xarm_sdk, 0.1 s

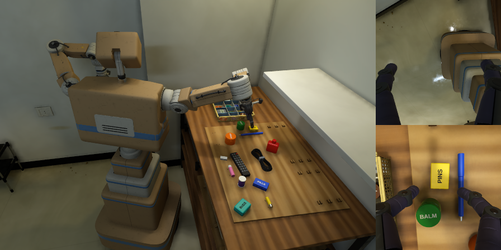R 245 -645 65, 10 -29 -95, -97 -25 -2, 59, tips 0 -38 146, 0 37 147. L 306 270 95, 0 0 -100, 0 -100 0, 126, tips 0 75 146, 0 -74 147. Base. Camera -920 -509 882, 78 15 -60, 20 -98 1
right.set_servo_cartesian([244.5, -645.4, 65.3, -178.6, -18.0, -75.7])
right.set_gripper_position(398)
right.move_thumb(0.0, -38.3, 145.8)
right.move_index(0.0, 37.4, 146.6)
left.set_servo_cartesian([306.3, 270.2, 94.8, 180.0, 0.2, 0.2])
left.set_gripper_position(850)
left.move_thumb(0.0, 74.6, 146.0)
left.move_index(0.0, -74.0, 146.6)
base.move(0.0, 0.0, 0.0)

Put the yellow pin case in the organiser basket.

right.set_servo_cartesian([243.7, -648.1, 52.1, -180.0, -18.1, -74.3])
right.set_gripper_position(401)
right.move_thumb(0.0, -38.4, 146.5)
right.move_index(0.0, 37.7, 146.7)
left.set_servo_cartesian([306.3, 270.3, 95.2, 180.0, 0.1, 0.2])
